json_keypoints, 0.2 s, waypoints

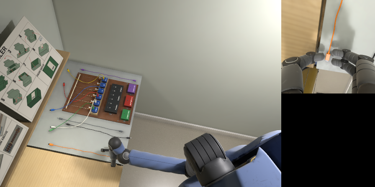R 300 -563 18, -1 1 -100, -46 -89 0, 19, tips 0 -21 159, 15 20 160, -15 20 160. Base. Camera 505 -137 1557, -32 -45 -83, -90 42 12
{"arm": {"points": [300.6, -563.7, 138.1, 308.9, -545.5, 18.2, 291.0, -580.2, 18.1], "thumb": [0.0, -21.4, 158.8], "index": [15.2, 20.1, 160.1], "middle": [-15.2, 20.2, 160.1]}, "base": [0.0, 0.0, 0.000]}

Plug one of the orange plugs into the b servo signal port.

{"arm": {"points": [302.8, -565.2, 134.5, 312.4, -547.6, 14.6, 294.4, -582.1, 14.4], "thumb": [0.0, -21.4, 158.7], "index": [15.2, 20.1, 160.0], "middle": [-15.2, 20.2, 160.0]}, "base": [0.1, 0.1, 0.000]}
